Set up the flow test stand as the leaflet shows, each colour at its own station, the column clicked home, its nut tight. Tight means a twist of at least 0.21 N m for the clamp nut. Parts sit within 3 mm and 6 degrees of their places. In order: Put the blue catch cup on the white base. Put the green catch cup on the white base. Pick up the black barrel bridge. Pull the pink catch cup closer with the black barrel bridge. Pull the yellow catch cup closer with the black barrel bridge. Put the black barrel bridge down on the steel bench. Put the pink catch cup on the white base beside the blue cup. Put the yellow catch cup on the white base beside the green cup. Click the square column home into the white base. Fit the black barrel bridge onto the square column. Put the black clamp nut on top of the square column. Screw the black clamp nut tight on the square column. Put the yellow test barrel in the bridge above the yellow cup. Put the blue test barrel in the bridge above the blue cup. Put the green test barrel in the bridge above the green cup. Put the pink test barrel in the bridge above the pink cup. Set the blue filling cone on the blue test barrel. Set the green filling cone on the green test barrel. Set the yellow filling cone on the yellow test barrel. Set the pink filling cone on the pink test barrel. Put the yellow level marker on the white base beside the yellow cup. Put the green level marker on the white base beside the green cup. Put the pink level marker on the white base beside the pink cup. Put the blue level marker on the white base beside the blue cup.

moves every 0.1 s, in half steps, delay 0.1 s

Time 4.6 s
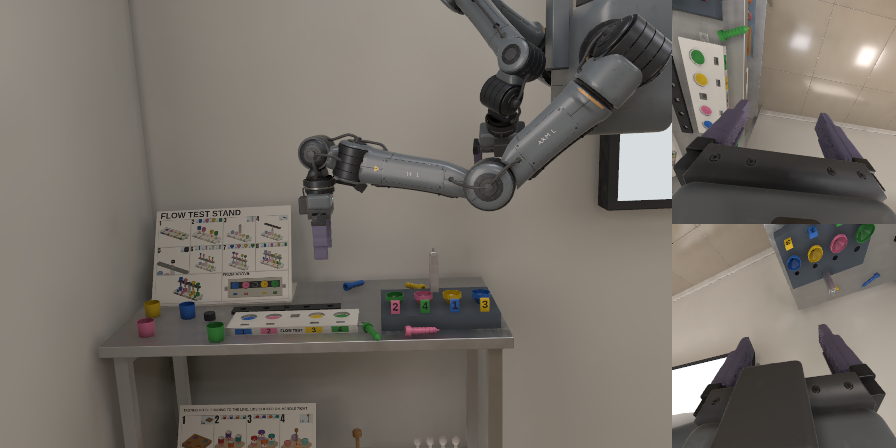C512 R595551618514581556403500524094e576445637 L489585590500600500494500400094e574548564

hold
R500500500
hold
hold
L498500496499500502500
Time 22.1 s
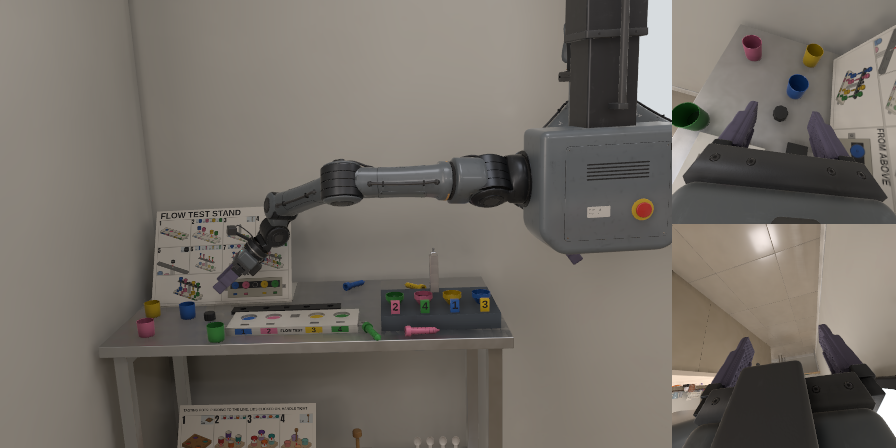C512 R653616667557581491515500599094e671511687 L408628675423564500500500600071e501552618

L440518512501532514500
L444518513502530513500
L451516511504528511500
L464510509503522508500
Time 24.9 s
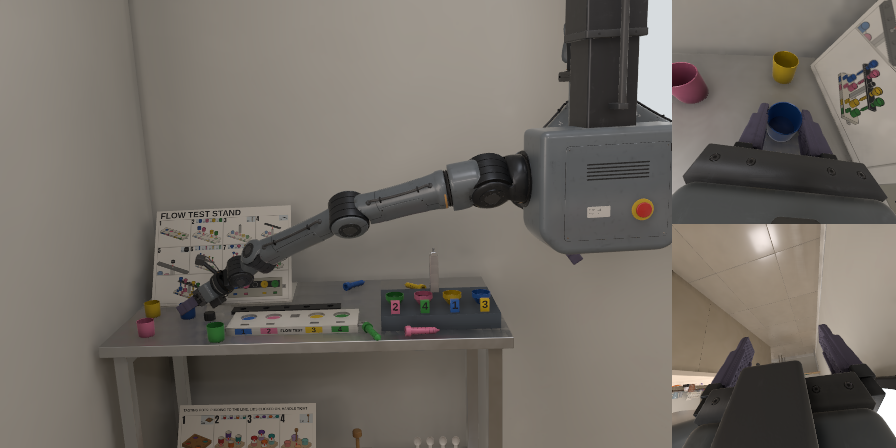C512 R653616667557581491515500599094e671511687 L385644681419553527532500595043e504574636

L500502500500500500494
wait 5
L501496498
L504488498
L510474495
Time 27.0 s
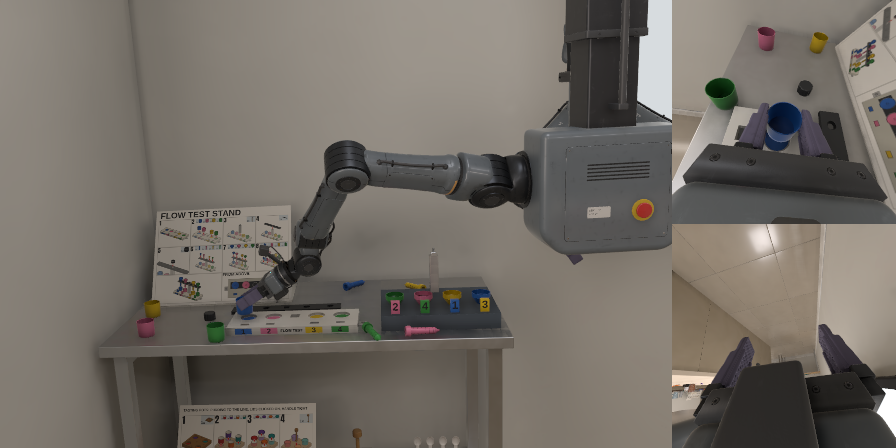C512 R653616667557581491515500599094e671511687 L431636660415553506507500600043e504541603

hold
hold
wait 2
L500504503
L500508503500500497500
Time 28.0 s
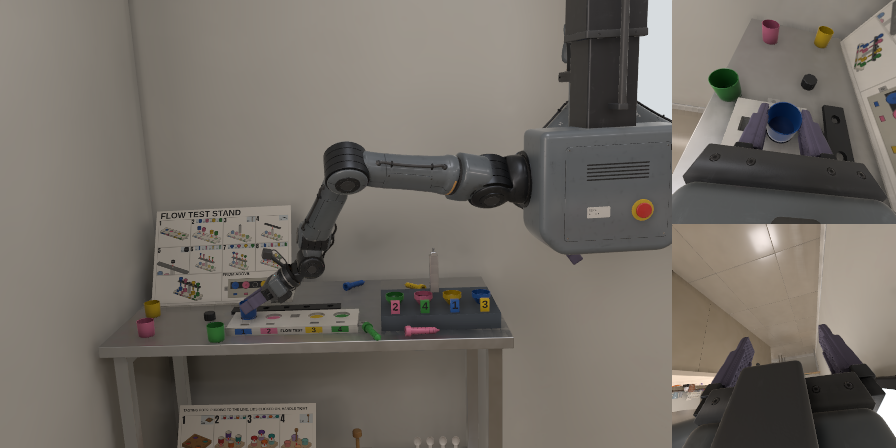C512 R653616667557581491515500599094e671511687 L431638660416554505506500600043e504542604

L500510500
L500508500
L500504500
hold
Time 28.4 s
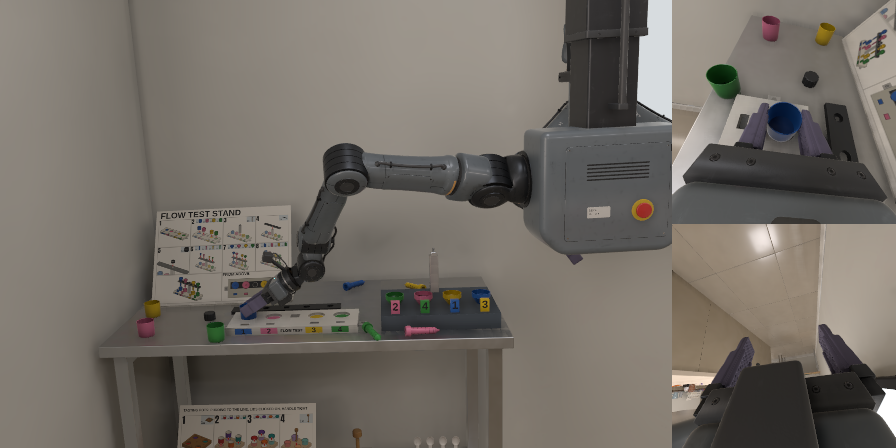C512 R653616667557581491515500599094e671511687 L431640660416553505506500600043e503543606

hold
L502504501
L503506500500500500517
hold
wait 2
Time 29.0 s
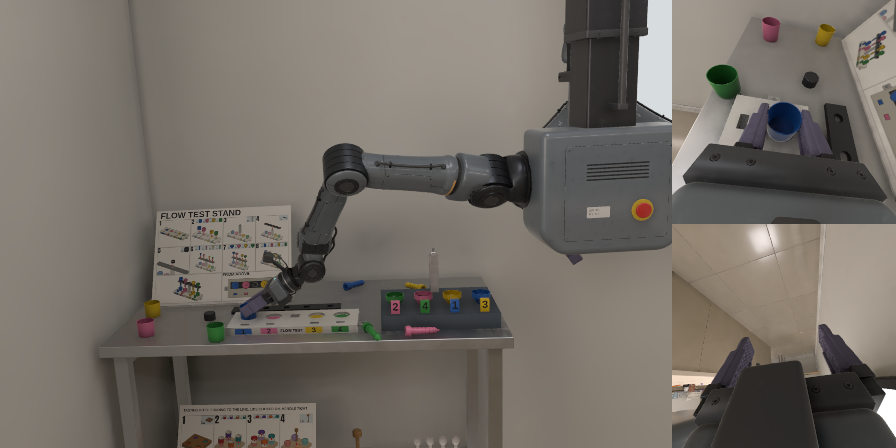C512 R653616667557581491515500599094e671511687 L431640660415553505506500600043e503543606

hold
hold
L499500502
hold
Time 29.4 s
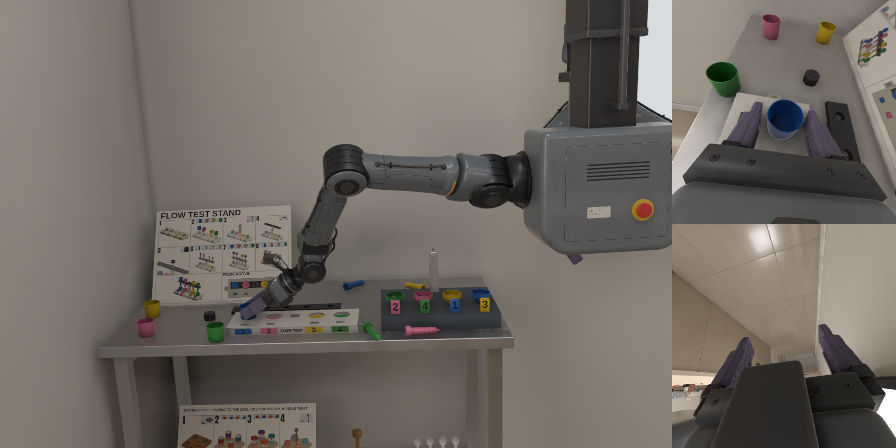C512 R653616667557581491515500599094e671511687 L432641659416553505506500600060e503543606

hold
hold
L506492500
L511480499
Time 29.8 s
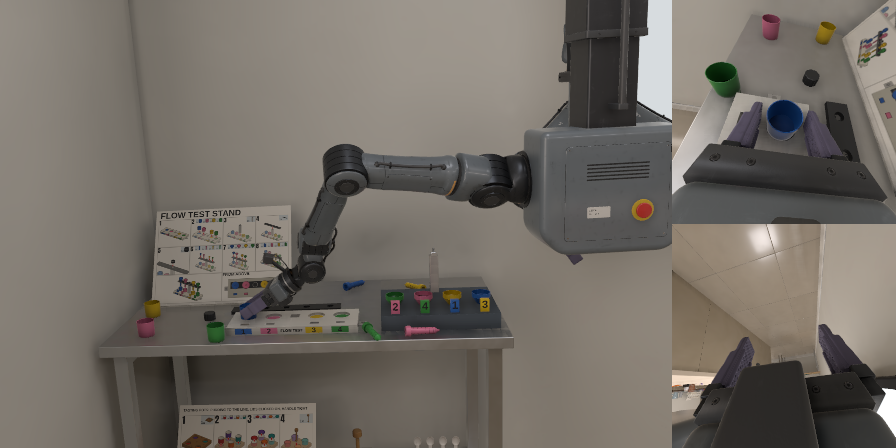C512 R653616667557581491515500599094e671511687 L432640660416553505506500600060e503543606

L517468496500500497500
L515460489498500493512e514478462
L501464480499500483500
L485474471500500476500
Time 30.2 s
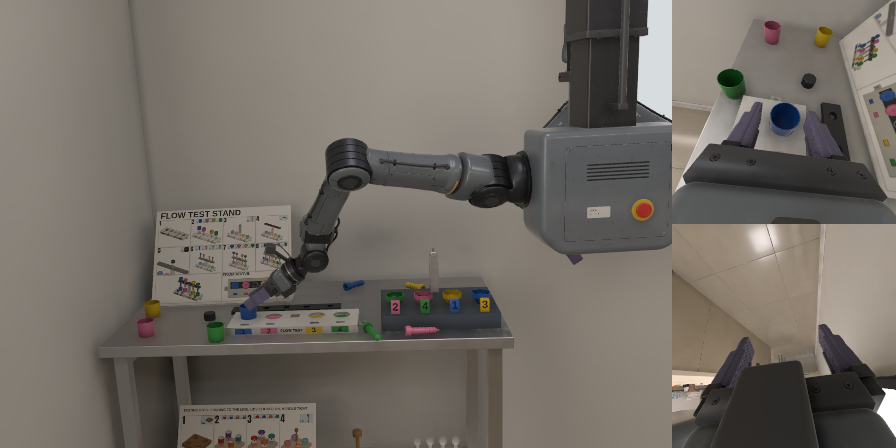C512 R654616667557581491515500599094e671511687 L434633657419559505506500600060e506538599

L473486464498500469500
L467498459497500463500
L464502456498500462500
L464504456498500462500
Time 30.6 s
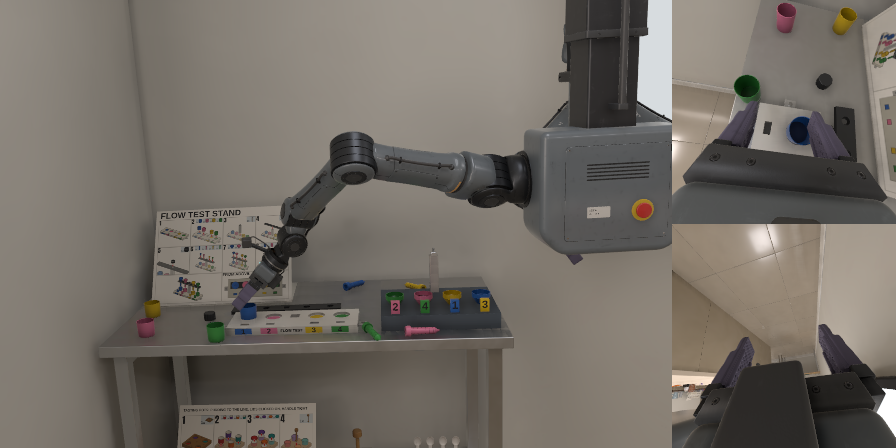C512 R653616667557581491515500599094e671511687 L429631650434575504506500600072e508535595

L465508457498500462500
L467512459496500462500
L468514460497500463500
L470514464499500467500
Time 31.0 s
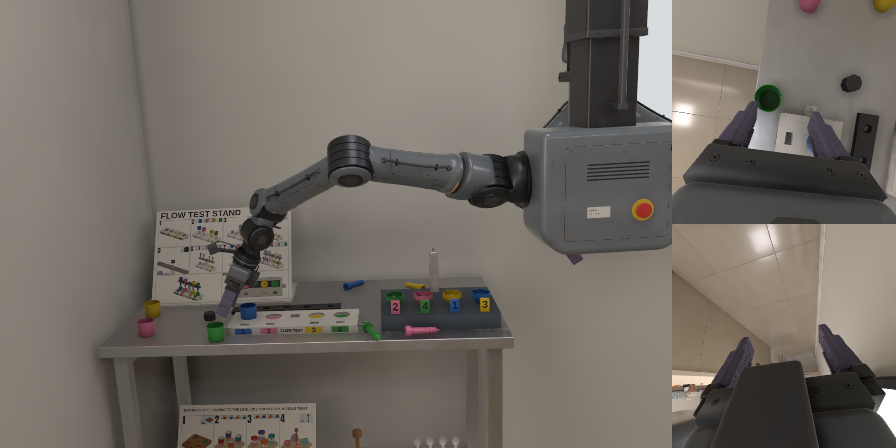C512 R653616667557581491515500599094e671511687 L420634639461592502506500600072e505539602

L478510471498500475500
L487506481499500483500
hold
L498502499
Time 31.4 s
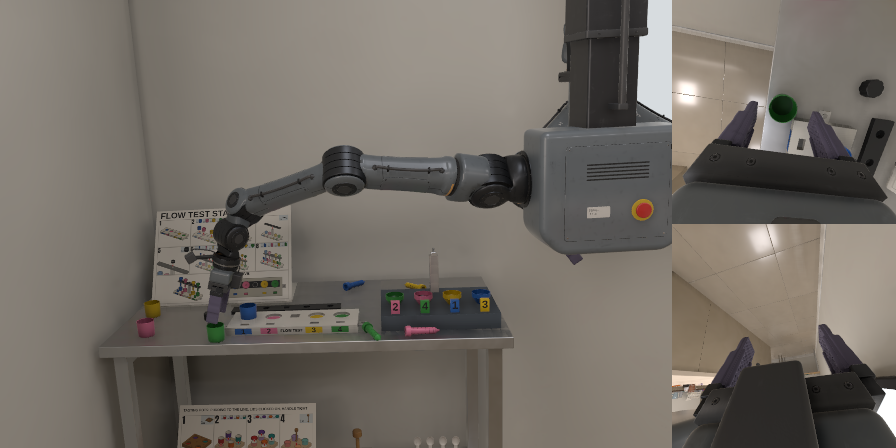C512 R653616667557581491515500599094e671511687 L417635635474597502506500600072e502544610

hold
hold
L498508499
L497518500
L497528500
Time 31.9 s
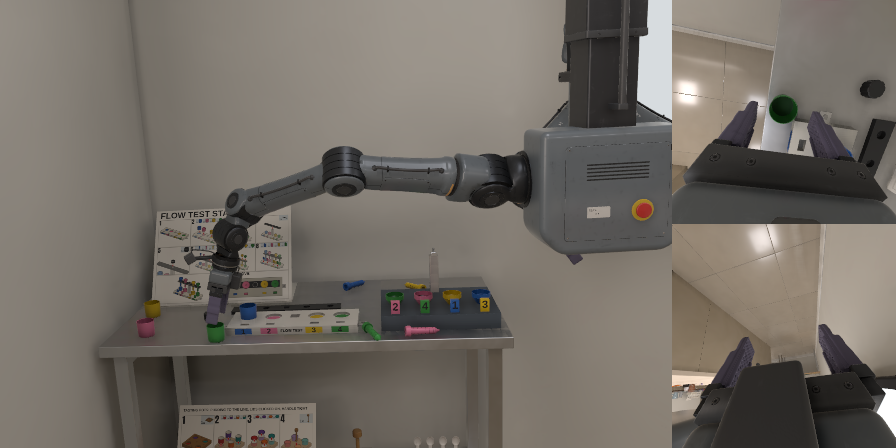C512 R653616667557581491515500599094e671511687 L416637635474597502506500600072e502545611

L496534502
L494534500500498500500
L496528499
L497520500500500500500
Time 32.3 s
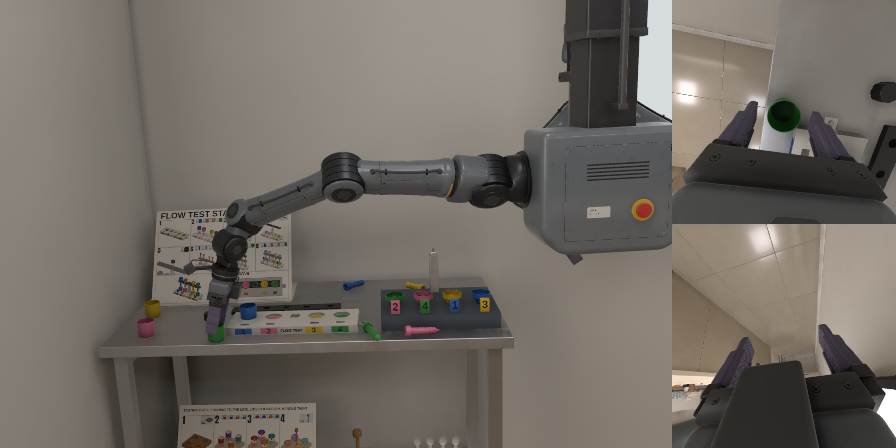C512 R653616667557581491515500599094e671511687 L416644635474597502506500600072e502549614

L499514502
hold
hold
L500500497500500500466
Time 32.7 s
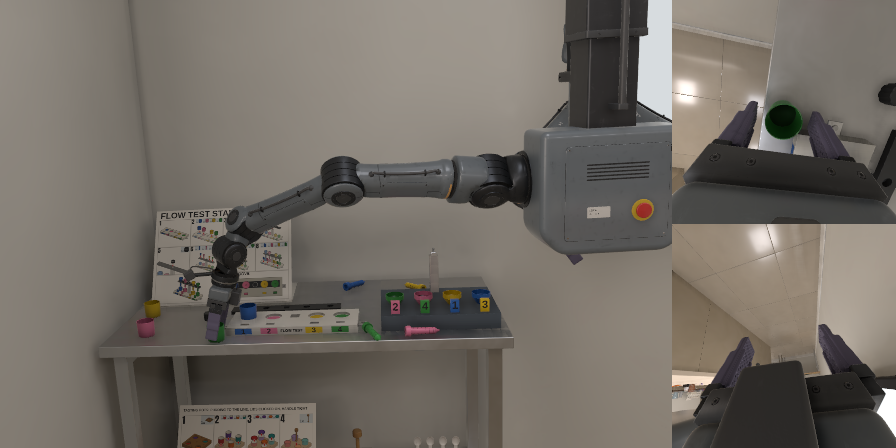C512 R653616667557581491515500599094e671511687 L415646635474597502506500600072e501550614

hold
hold
hold
hold
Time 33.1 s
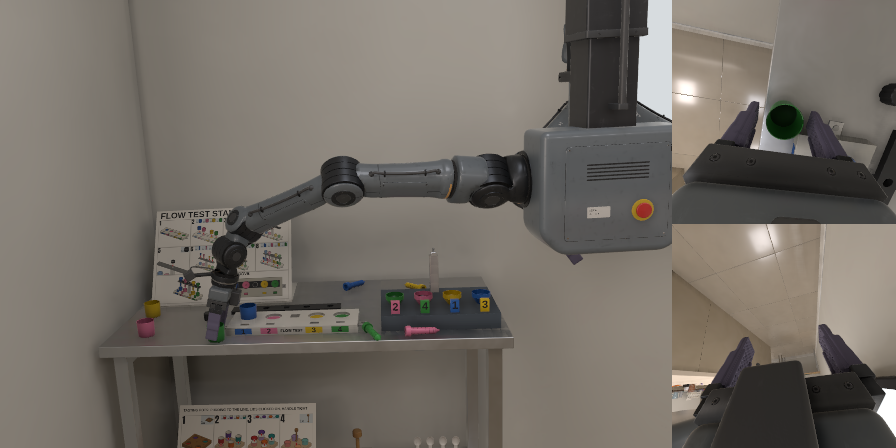C512 R653616667557581491515500599094e671511687 L415646635474597502506500600053e501550614

hold
hold
hold
L500492500500500500493
L500486500
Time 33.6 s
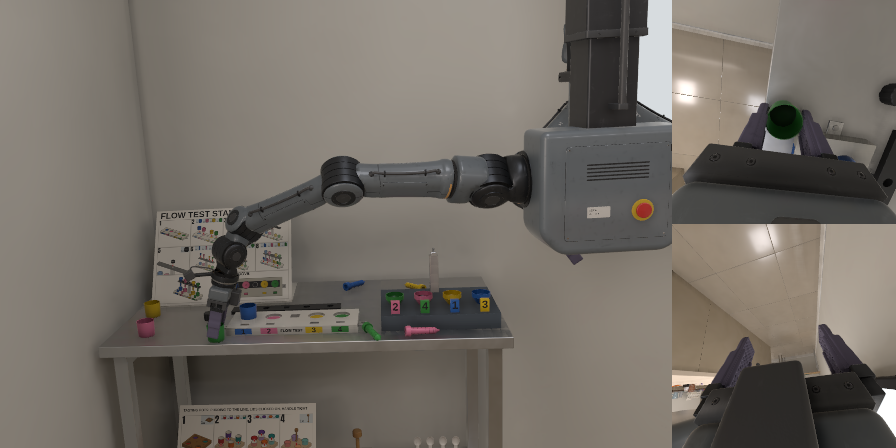C512 R653616667557581491515500599094e671511687 L415646635475597502506500600044e501550614

L504474501
L515466505500504500500
L536466507500510500500e511462454
L559474514501516498500e515456442
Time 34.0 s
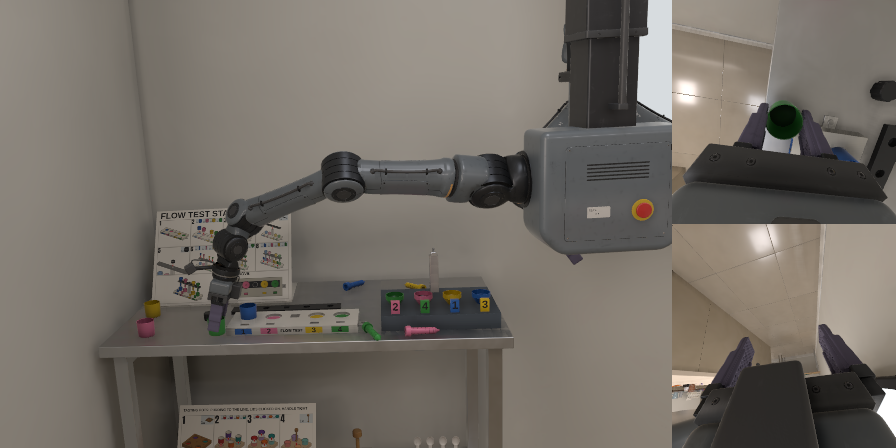C512 R653616667557581491515500599094e671511687 L418640635474597502508500600044e503544608

L582486520500524497500e522454437
L597496528498528499500e526460436
L604500529500528500500e527464441
L606502527501530498500
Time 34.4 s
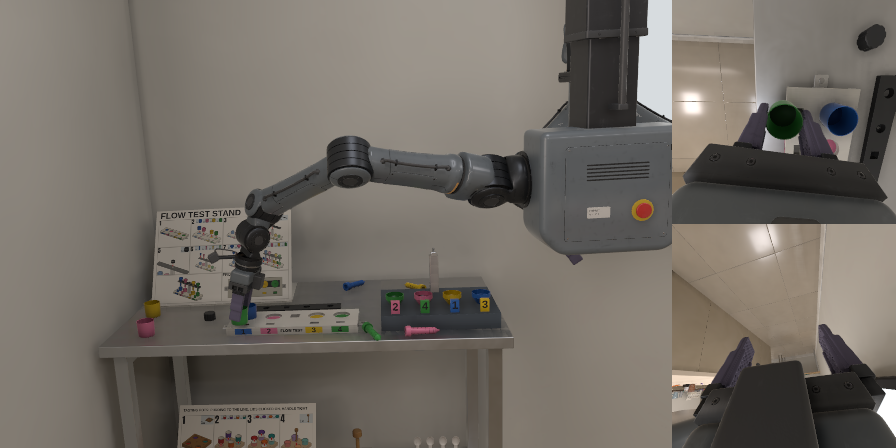C512 R653616667557581491515500599094e671511687 L436637641475597506526501597044e508535594

L606502527500530497500
L606500530500530497500
L606500530501530498500
L604502529501530498500e518486473
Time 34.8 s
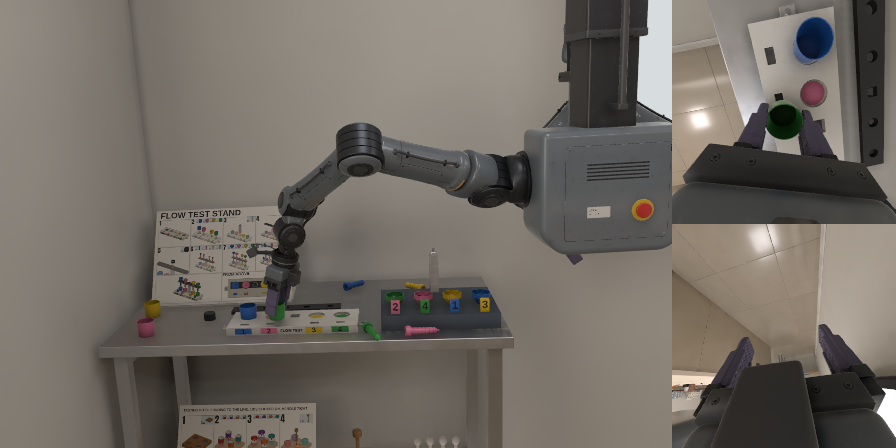C512 R653616667557581491515500599094e671511687 L459637647477597512547500588044e513529587

L606502527500530500500e515490479
L604500529500530500500e512490486
L599502526500528497500e508492491
L590504524500526497500e503496497
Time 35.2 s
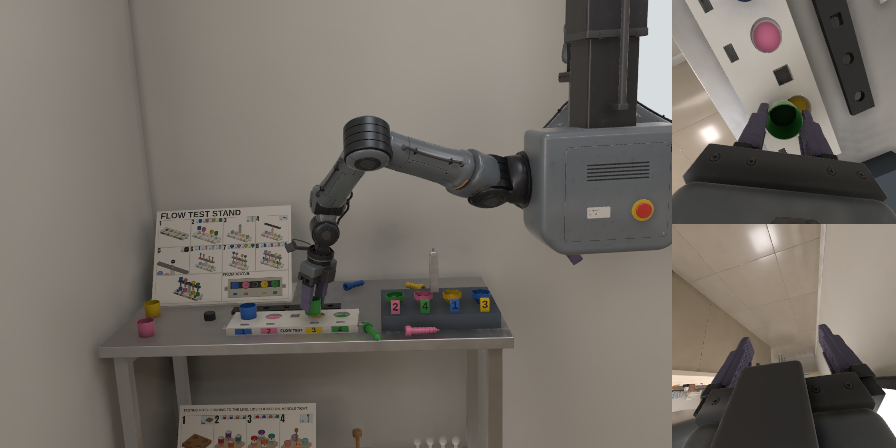C512 R653616667558581491515500599094e671511687 L482637653480597517566500575044e516526584

L567506517500520500500
L541506511500512500500
L519504506
L506500502
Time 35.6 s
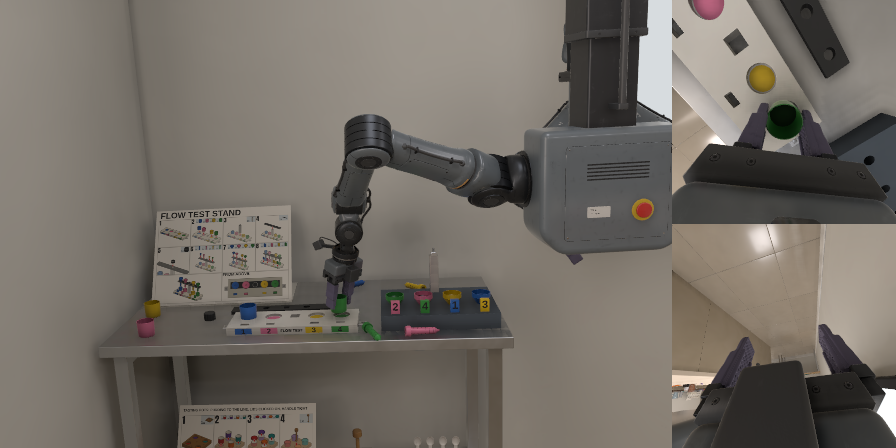C512 R653616667557581491515500599094e671511687 L495638656483597519575500566044e516526584

hold
hold
hold
L500504500502500501500
L499508502
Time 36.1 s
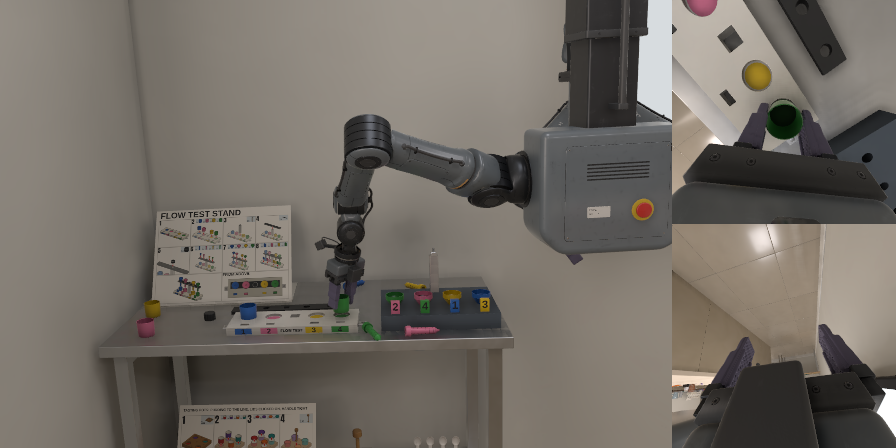C512 R653616667557581491515500599094e671511687 L496639656483597519575500567044e516526584

L500510500
L500510500
L500510500
L500510500
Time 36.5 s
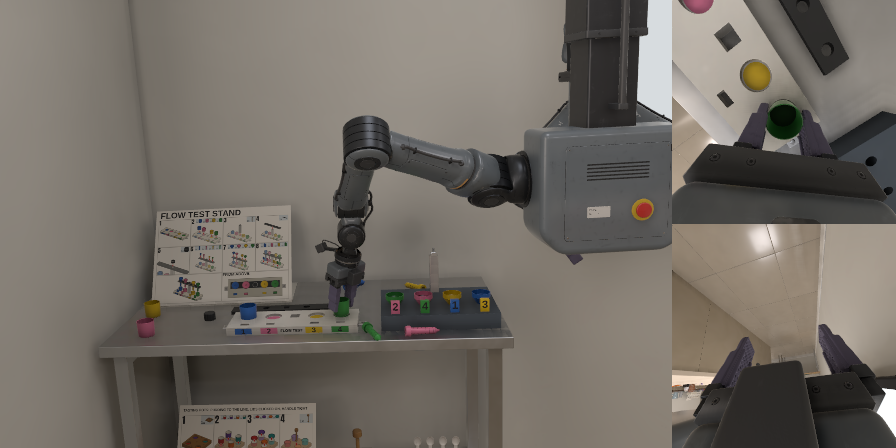C512 R653616667557581491515500599094e671511687 L496641656483597519575500567044e515527585

L500510500
L500510500
hold
hold
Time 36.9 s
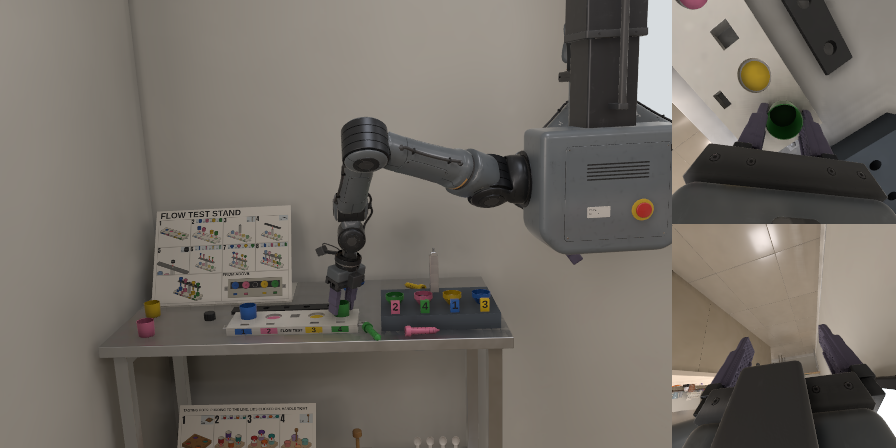C512 R653616667557581491515500599094e671511687 L496642656483597519575500567044e514528585

hold
L500502500500500500515
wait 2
L500502500
hold
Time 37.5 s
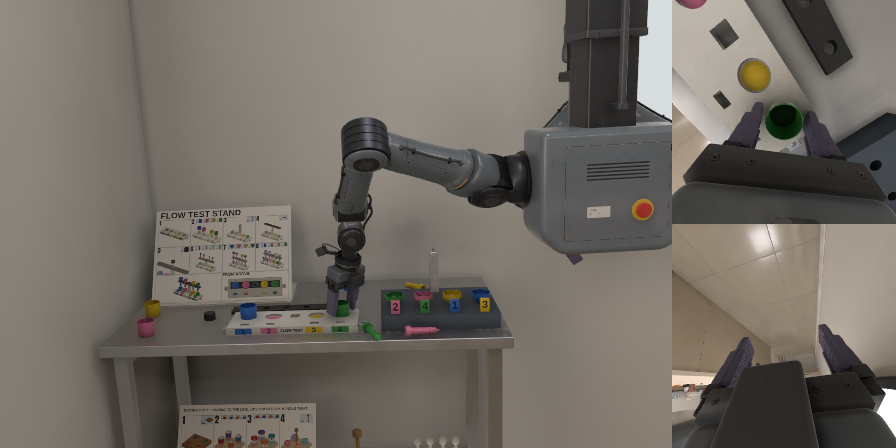C512 R653616667557581491515500599094e671511687 L495643656483597519575500567059e514528585

hold
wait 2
L501492498
L501480498
L501466498502498501500
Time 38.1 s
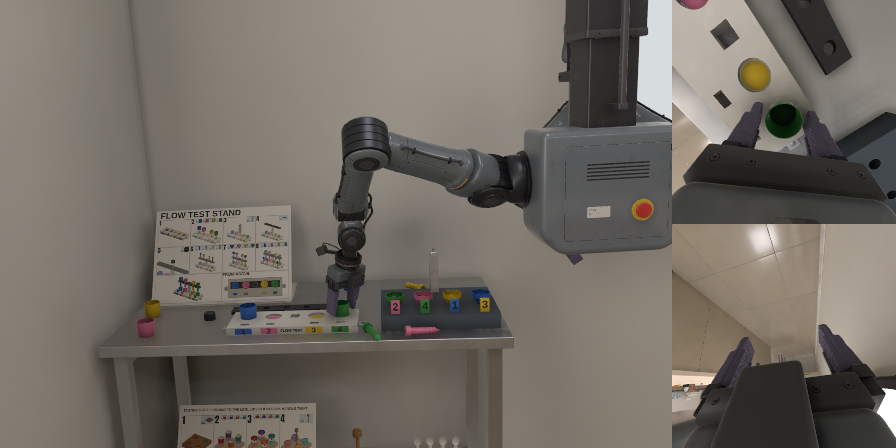C512 R653616667557581491515500599094e671511687 L496641656483597520575500566059e515527585

L501460498
L501474498e513474498
L500492500e506464521
Le504458535
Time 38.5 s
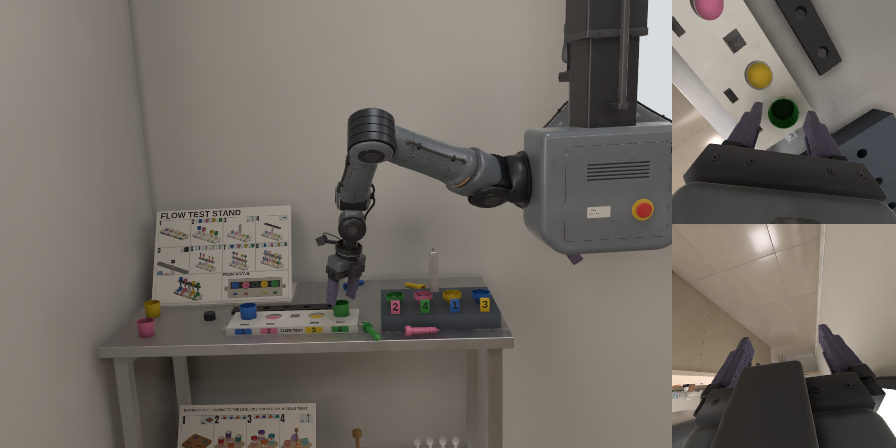C512 R653616667557581491515500599094e671511687 L496635656482596520574500567059e518521585

Le506456536
Le506458539
Le506460539
Le506462542
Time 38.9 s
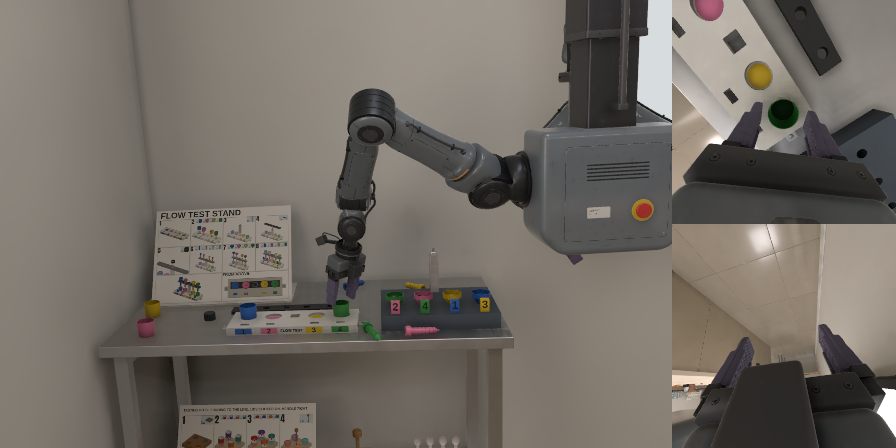C512 R653616667557581491515500599094e671511687 L496635656482596520574500567059e519512593

Le509462545
Le509464547
Le509468547
Le510470550
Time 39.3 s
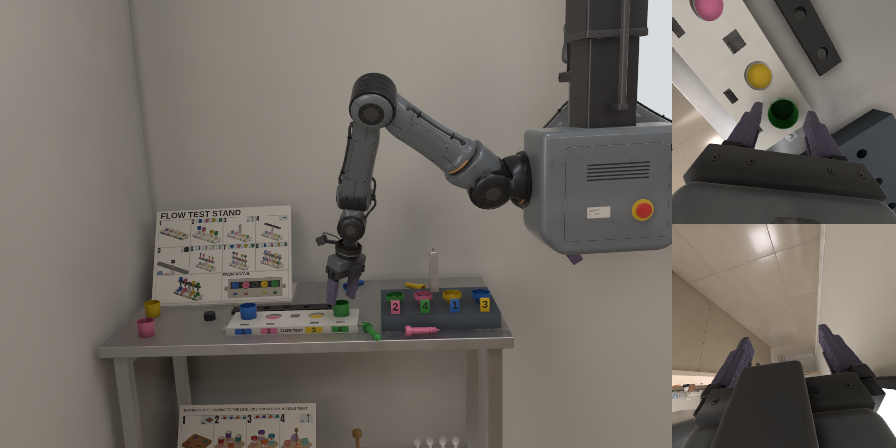C512 R653616667557581491515500599094e671511687 L496635656482596520574500567059e521504604

Le511472552
Le511474554
L499498502502498501511e512478550
L494488510505490504500e512482529
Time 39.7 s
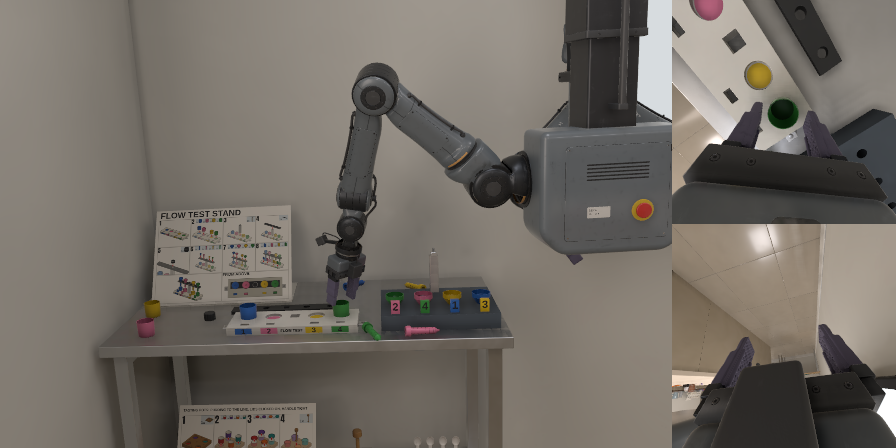C512 R653616667557581491515500599094e671511687 L496635656481596520574500568059e523499615

L490482521508482506500
L484484531511476512500
L479492537513472516500
L478500539513472516500
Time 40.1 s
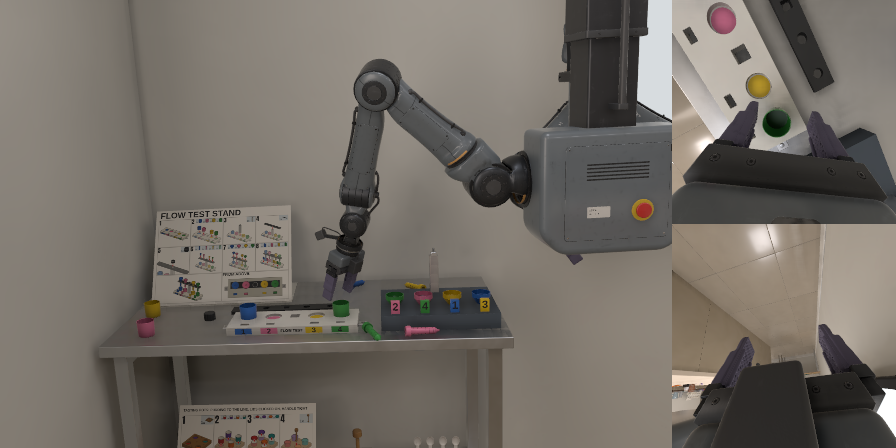C512 R653616667557581491515500599094e671511687 L492632662470593523561500579070e523498617

L478504539511470515500
L476508537510470516500
L476512537509470518500
L477516536507470519500
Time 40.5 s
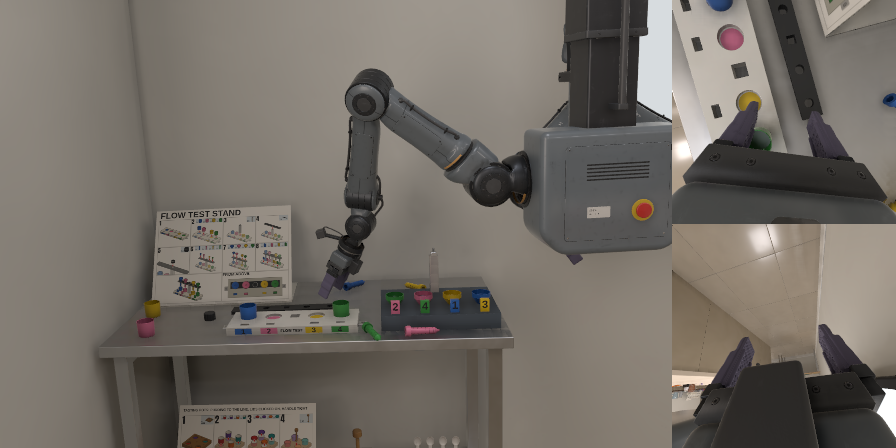C512 R653616667557581491515500599094e671511687 L487634671454586521541500591070e518505622

L479518537507470519500
L479516537506470518500
L477516536504470520500e464576545
L479516534503472518500e466586542
